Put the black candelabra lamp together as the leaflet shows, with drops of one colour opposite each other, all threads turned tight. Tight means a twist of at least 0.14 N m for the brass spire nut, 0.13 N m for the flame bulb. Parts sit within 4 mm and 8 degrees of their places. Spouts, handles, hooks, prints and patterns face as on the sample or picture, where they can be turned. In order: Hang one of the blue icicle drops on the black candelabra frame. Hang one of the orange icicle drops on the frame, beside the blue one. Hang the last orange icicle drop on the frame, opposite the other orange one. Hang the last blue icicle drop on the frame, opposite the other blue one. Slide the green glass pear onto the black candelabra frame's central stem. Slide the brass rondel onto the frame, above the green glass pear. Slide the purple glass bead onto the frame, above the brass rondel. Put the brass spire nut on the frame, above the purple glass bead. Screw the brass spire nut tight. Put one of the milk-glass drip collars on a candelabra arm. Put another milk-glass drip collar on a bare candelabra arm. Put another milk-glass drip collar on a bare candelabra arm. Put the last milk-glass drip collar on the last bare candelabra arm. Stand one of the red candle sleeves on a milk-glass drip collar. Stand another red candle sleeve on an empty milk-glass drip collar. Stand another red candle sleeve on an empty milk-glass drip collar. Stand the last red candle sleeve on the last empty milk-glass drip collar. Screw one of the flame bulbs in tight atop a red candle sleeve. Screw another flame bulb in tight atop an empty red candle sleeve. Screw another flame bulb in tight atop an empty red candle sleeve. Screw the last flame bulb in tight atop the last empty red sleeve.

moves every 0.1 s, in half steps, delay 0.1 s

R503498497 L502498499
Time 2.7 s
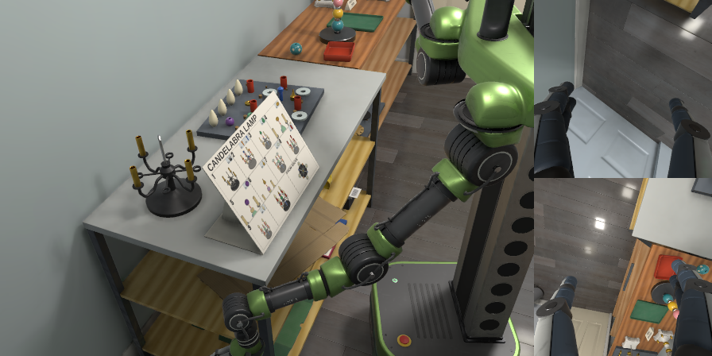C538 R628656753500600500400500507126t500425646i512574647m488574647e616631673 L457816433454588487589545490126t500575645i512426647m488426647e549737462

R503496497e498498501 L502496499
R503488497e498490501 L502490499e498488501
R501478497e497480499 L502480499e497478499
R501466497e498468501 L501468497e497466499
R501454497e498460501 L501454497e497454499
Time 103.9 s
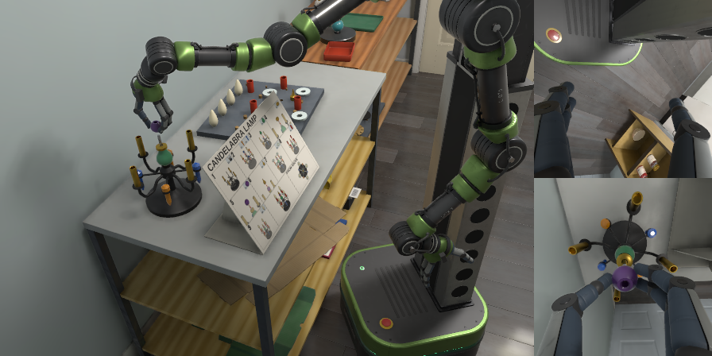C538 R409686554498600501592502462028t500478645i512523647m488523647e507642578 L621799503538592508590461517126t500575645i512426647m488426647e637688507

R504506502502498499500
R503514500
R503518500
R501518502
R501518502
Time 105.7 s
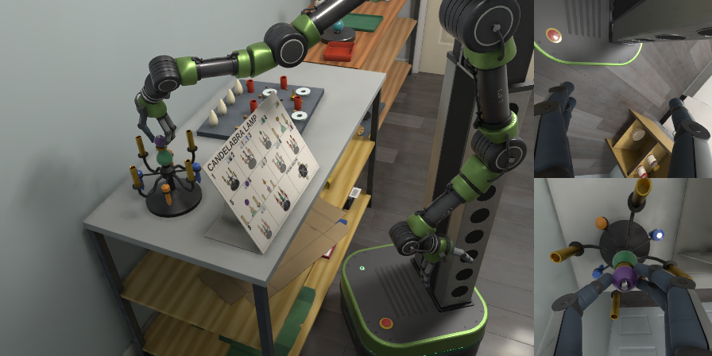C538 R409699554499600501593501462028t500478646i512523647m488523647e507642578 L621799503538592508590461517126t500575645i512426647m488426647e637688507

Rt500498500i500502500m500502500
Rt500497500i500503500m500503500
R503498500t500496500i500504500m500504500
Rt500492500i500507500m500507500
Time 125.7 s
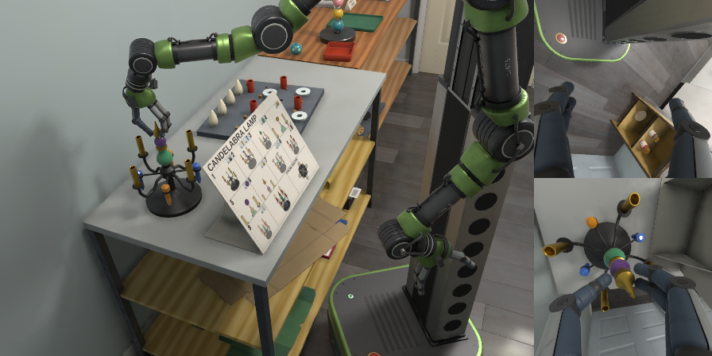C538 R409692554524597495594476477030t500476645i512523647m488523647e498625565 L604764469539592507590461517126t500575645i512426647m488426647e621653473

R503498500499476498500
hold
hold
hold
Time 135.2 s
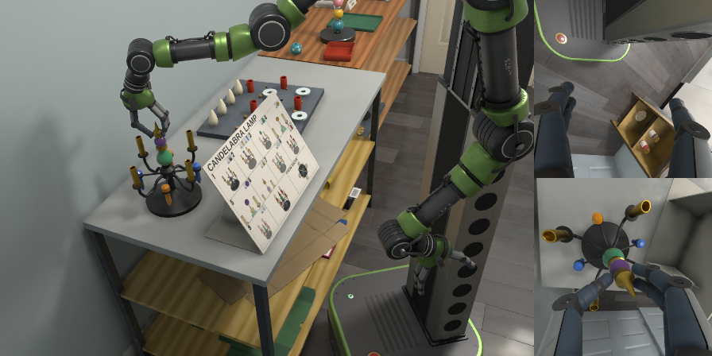C538 R409692554526597498596474492025t500478646i512520647m488520647e497624565 L604764469539592507590461517126t500575645i512426647m488426647e621653473

R504498505499582498500t500501500i500499500m500495500
R505498506500614500500m500494499
R507500505500634500500t500506498i500495498m500497499
R507500505502644499500t500513495i500490496m500493497
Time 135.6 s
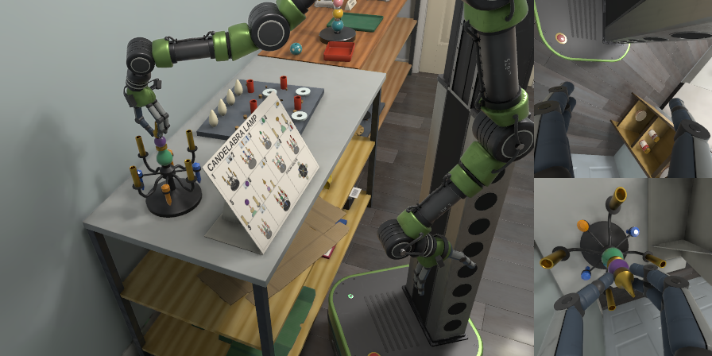C538 R409691554522596485581473448022t500479646i512518647m488517647e497623565 L604764469539592507590461517126t500575645i512426647m488426647e621653473

R507498505502646499500t500519492i500486495m500489495
R508498504502646499500t500520492m500487495
R510498503502646499500i500487495
R510496500502646499500t500518493
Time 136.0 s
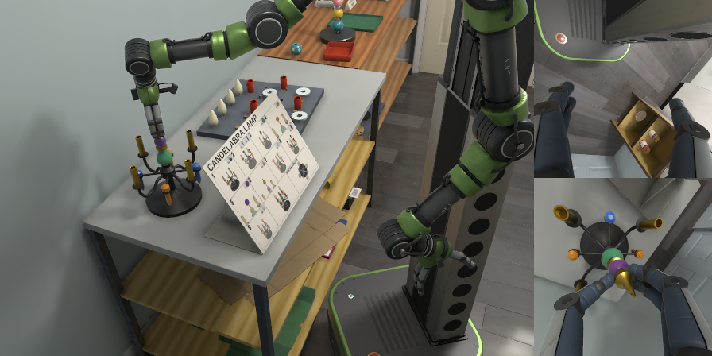C538 R410692554505596473516473405018t500481645i512516646m488517647e495622565 L604764469539592507590461517126t500575645i512426647m488426647e621653473

R509496498502648499500i500486495
R509496498502648499500
R508496497502646499500
R508496497502646499500
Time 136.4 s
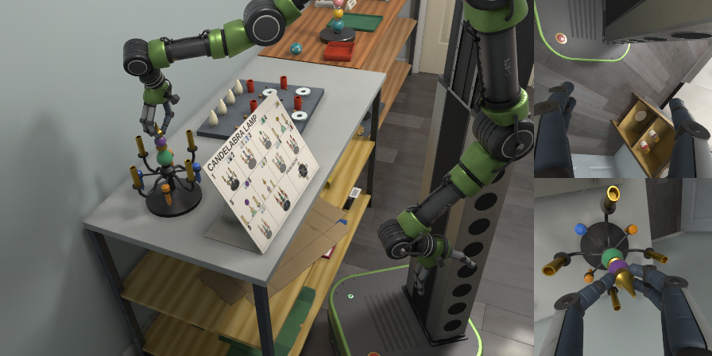C538 R410692554483596479439473425018t500482645i512516647m488517647e494619564 L604764469539592507590461517126t500575645i512426647m488426647e621653473

R506496495499646498500
R505498493499646498500
R503498495499646498500
R503496495499648498500
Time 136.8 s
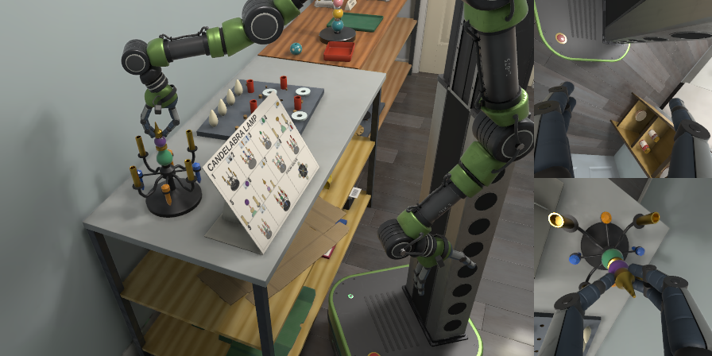C538 R410692554474596498404473495018t500482645i512516646m488517647e493618565 L604764469539592507590461517126t500575645i512426647m488426647e621653473

R501496494499648498500
R501496494499648498500
R499496496499648498500
R498498497499648498500
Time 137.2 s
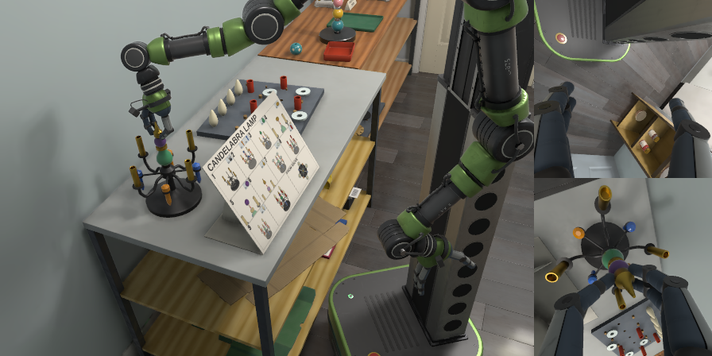C538 R410692553482597518432474569018t500482645i512516647m488517647e493619565 L604764469539592507590461517126t500575645i512426647m488426647e621653473

R498498497500646500500
R497498500500646500500
R497498500500646500500
R497496502498646501500
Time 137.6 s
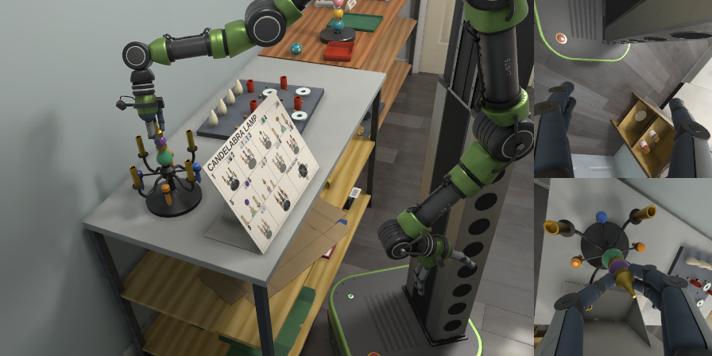C538 R410692553499596526496474596018t500482645i512516647m488517647e494620566 L604764469539592507590461517126t500575645i512426647m488426647e621653473

R498496504498646501500
R498498504498642501500
R500498503500622500500
R500496503501594502500
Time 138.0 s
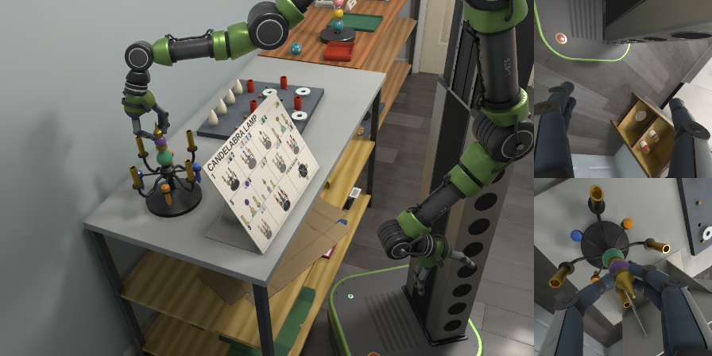C538 R409692553521597516575474561018t500482645i512516647m488517647e496623566 L604764469539592507590461517126t500575645i512426647m488426647e621653473

R501496502501556502500
Rt500517494m500486495
hold
hold
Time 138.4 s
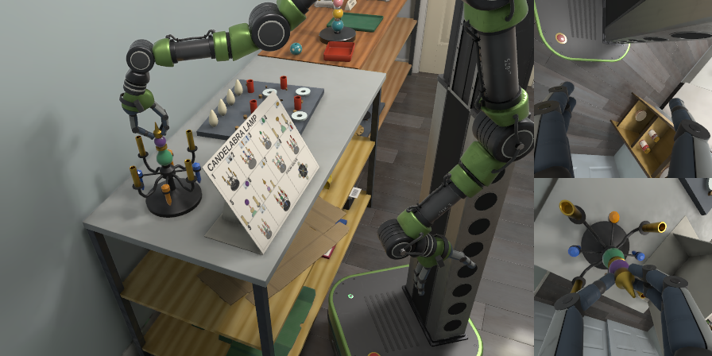C538 R409692554524597508591474533018t500482645i512516647m488517647e497624566 L604764469539592507590461517126t500575645i512426647m488426647e621653473

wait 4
R502496499500502500500
hold
hold
R502496499500500500500
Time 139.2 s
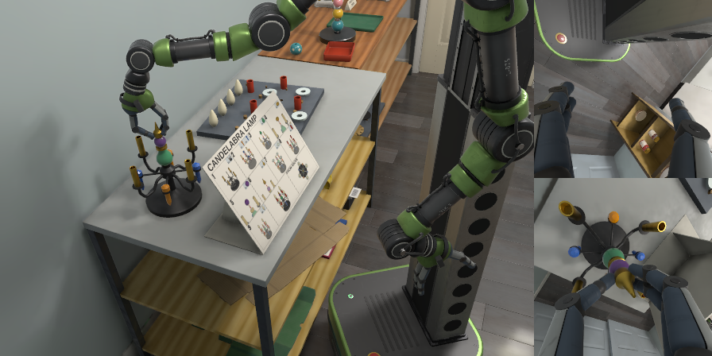C538 R409692554524597508591474532018t500482645i512516647m488517647e497624566 L604764469539592507590461517126t500575645i512426647m488426647e621653473

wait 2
R502496499500498500500t500508497i500493497m500492497
R503496498500492500500t500499500i500499500m500499500
R503496498500474500500t500498500i500501500m500501500
R505496496500448500500t500498500i500502500m500503500
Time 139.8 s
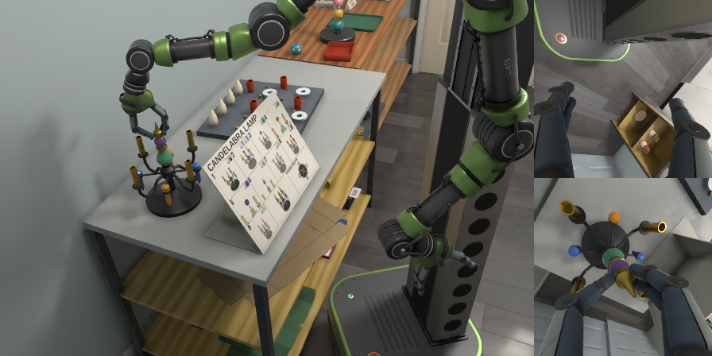C538 R409692553524597509590474535020t500480645i512517647m488518647e497623565 L604764469539592507590461517126t500575645i512426647m488426647e621653473

R506496495500414500500t500497500i500503500m500504500
R508498497500384500500t500495500i500506500m500506500
R508498497498366501500t500496500i500506499m500504500
R508498497498358501500t500498500i500503499
